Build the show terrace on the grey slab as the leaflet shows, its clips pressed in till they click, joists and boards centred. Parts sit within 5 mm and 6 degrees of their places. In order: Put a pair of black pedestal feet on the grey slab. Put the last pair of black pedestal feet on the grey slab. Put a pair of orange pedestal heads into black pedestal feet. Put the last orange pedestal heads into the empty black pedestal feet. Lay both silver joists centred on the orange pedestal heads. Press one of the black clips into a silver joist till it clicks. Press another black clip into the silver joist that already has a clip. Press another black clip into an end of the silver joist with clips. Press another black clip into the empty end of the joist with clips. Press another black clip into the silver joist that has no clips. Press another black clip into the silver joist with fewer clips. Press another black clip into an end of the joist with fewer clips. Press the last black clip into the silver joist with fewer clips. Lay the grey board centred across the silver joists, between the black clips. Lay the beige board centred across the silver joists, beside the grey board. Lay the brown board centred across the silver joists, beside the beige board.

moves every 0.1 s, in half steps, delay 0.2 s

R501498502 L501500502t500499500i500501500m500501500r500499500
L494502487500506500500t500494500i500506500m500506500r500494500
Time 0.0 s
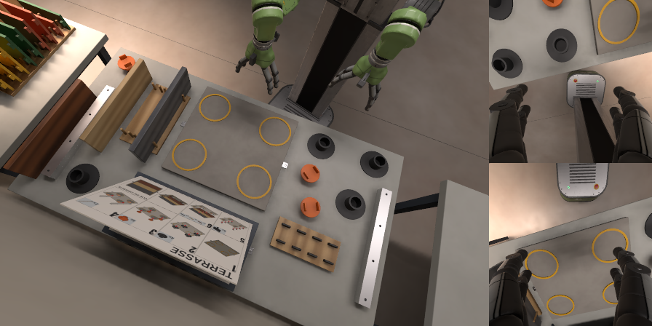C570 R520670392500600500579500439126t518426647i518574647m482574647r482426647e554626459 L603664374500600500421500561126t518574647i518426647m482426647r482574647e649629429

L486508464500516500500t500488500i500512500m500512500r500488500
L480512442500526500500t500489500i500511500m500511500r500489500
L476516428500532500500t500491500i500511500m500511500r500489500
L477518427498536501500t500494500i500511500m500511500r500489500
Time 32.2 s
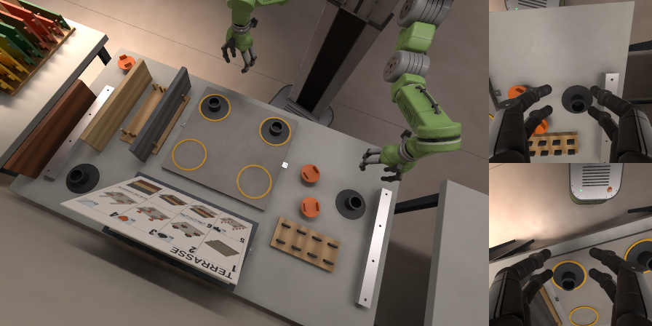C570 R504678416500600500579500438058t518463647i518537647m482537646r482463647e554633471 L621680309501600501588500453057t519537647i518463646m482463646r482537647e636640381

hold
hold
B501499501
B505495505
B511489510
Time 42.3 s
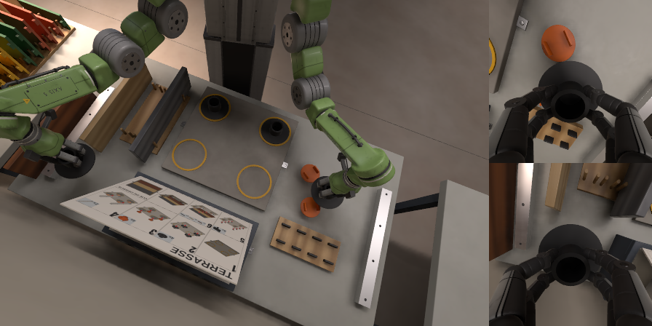C570 R379670313499600499599501489035t519475646i518526646m482526646r482475646e427625374 L579691294501600500600499506036t519526646i518474646m482474646r482524646e556650366

R610484510 L390500524
R612492508 L390498524
R614498508 L390500526
R612504512 L392502526
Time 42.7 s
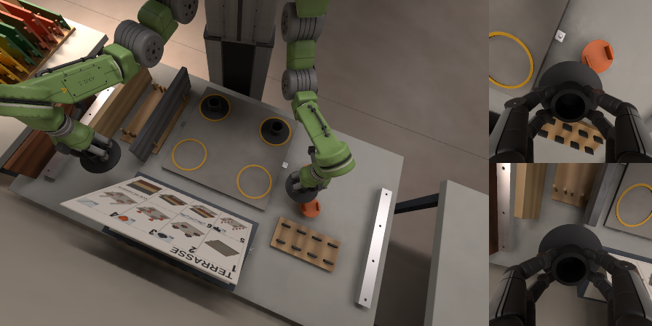C570 R402665315499600499599501489035t519475646i518526646m482526646r482475646e438626382 L556691299501600499600499506036t519526646i518474646m482474646r482524646e549651374

R612510516 L392506524
R610518522 L396518524
R605526530 L406534522
R599538538 L430546517
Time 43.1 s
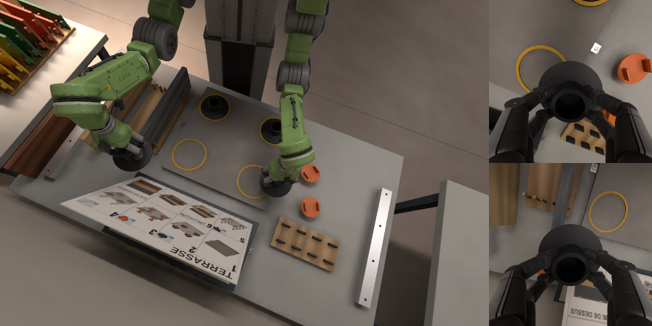C570 R426666318499600500599501489035t519475646i518526646m482526646r482475646e446630390 L533692304501600499600499506036t519526646i518474646m482474646r482524646e545651378

R589548546e510520526 L464546509e496522504
R577562551e509536558 L488536504e500514502
R565576549 L498518502
R551588541
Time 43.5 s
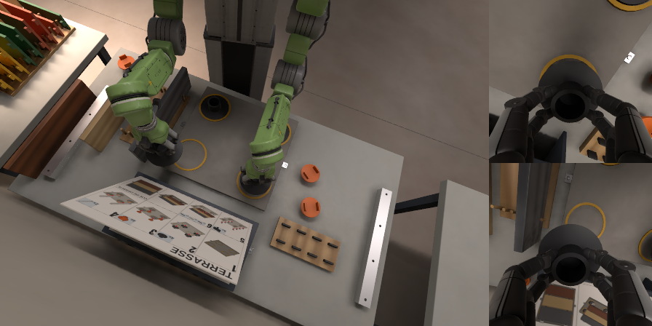C570 R446675326499600501599501489035t519475646i518526646m482526646r482475646e450637401 L521702306501600500600499506036t519526646i518474646m482474646r482524646e543654379

R532596527
R516586516e498532524
R508566508
R502542504
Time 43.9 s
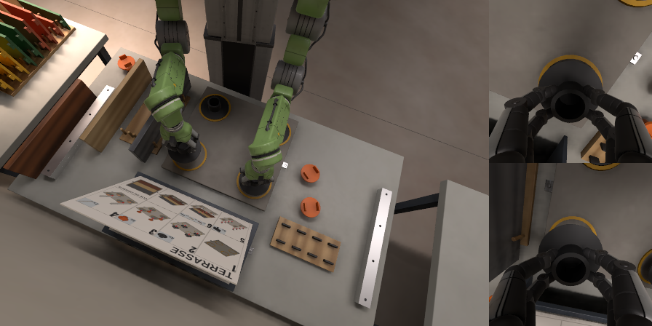C570 R456695333499600500599501489035t519475646i518526646m482526646r482475646e450647409 L521703306500600500600500506036t519526646i518474646m482474646r482524646e543654379

R500518502 Lt499484495i501523492m501523492r501479493
hold
hold
hold
